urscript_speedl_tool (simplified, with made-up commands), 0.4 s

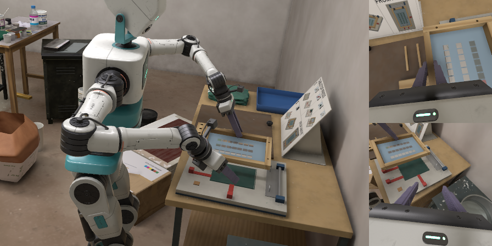R 202 727 1119, 55 71 45, 64 0 -77, 80. L 316 808 1569, 49 87 -10, -21 0 -98, 21. Base. Camera 1719, 4 45 89, 100 -9 0

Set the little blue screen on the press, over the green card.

right: speedl(in_tool([0.000, 0.000, 0.000, 0.00, 0.00, 0.00]), a=5)
right: rq_move(95)
left: speedl(in_tool([0.031, 0.221, 0.014, 0.00, 0.00, 0.00]), a=5)
left: rq_move(255)
set_base([0.000, 0.000, 0.000])
